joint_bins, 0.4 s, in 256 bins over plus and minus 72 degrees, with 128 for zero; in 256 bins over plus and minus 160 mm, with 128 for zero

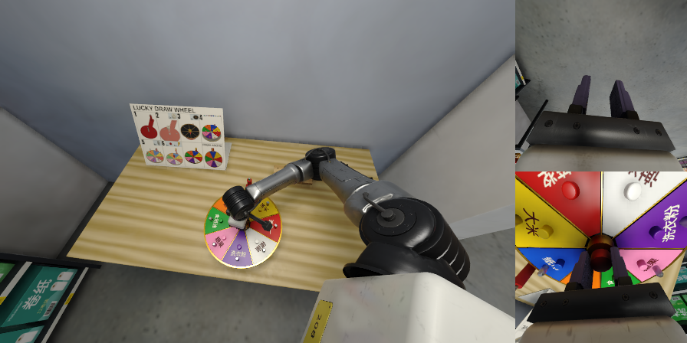R joints 35 46 -61 126 -127 98 51, 359 -194 94, 0 0 -100, -28 96 0, 31. L joints 79 74 -97 131 76 -79 -1, 360 330 187, 0 0 -100, -86 -51 0, 34. Torso joints 420. Base. Head -56 57. Camera 199 -58 737, 31 -46 -83, -83 -56 0

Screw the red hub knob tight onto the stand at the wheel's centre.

119 124 140 128 124 135 203 57 128 128 128 128 128 128 128 92 127 128 128 128 128 128
